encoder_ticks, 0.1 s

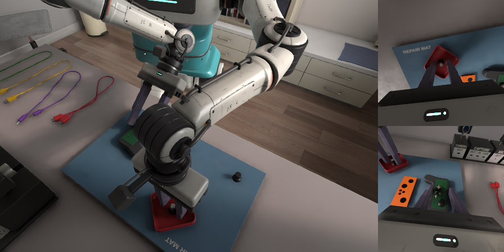R joints 105 -13 -114 110 65 -100 145, 419 13 782, 72 -28 -64, -37 -93 0, 53. L joints 88 18 -86 52 87 -92 13, 608 166 768, 0 0 -100, -37 -93 0, 35. Torso joints 204. Base. Camera 774 236 1246, -63 -15 -76, -24 97 1
3245,1898,748,3295,2791,909,3702,53,3051,2249,1065,2636,3037,1005,2190,35,204,0,0,2048

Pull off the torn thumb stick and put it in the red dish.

3228,1909,736,3294,2787,941,3700,53,3052,2244,1066,2624,3037,1003,2185,35,202,0,0,2048
